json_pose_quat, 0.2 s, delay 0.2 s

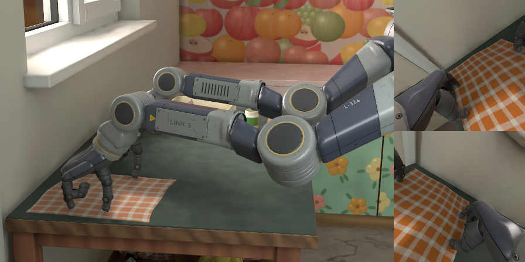R 725 -108 798, 0 13 -99, 100 -7 -1, 37, tips 15 11 124, 15 82 126, 6 44 75, -10 40 66, -21 39 59. L 739 97 800, -1 -13 -99, -100 7 1, 37, tips 15 -11 124, 15 -82 125, 6 -44 74, -10 -40 66, -22 -39 59. Base. Camera 373 1273 1278, 12 -96 -26, -99 -13 0
{"right": {"position": [0.725, -0.108, 0.798], "rotation": [0.046, -0.729, -0.681, -0.044], "gripper": 0.037, "thumb": [0.015, 0.011, 0.124], "index": [0.015, 0.082, 0.126], "middle": [0.006, 0.044, 0.075], "ring": [-0.010, 0.040, 0.066], "little": [-0.021, 0.039, 0.059]}, "left": {"position": [0.739, 0.097, 0.800], "rotation": [0.050, 0.682, -0.728, 0.043], "gripper": 0.037, "thumb": [0.015, -0.011, 0.124], "index": [0.015, -0.082, 0.125], "middle": [0.006, -0.044, 0.074], "ring": [-0.010, -0.040, 0.066], "little": [-0.022, -0.039, 0.059]}, "base": [0.000, 0.000, 0.000]}

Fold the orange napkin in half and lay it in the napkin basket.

{"right": {"position": [0.725, -0.108, 0.795], "rotation": [0.046, -0.729, -0.681, -0.048], "index": [0.015, 0.083, 0.126]}, "left": {"position": [0.738, 0.096, 0.796], "rotation": [0.047, 0.684, -0.726, 0.044], "thumb": [0.015, -0.011, 0.125], "ring": [-0.010, -0.041, 0.066], "little": [-0.021, -0.039, 0.059]}}
